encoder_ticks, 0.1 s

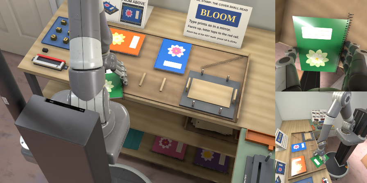R joints -21 39 -3 128 2 14 75, 439 125 30, 0 -1 -100, 41 -91 1, 150, tips 0 -88 176, 30 85 178, 0 85 178, -30 85 178. Torso joints 823. Base. Camera -464 -345 1303, 56 20 -81, 32 -95 -1
1807,2496,2016,3508,2075,2210,2906,150,0,-88,176,30,85,178,0,85,178,-30,85,178,823,0,0,2048

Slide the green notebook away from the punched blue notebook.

1779,2496,1997,3514,2127,2209,2971,135,0,-74,180,30,79,180,0,78,180,-30,78,181,823,0,0,2048
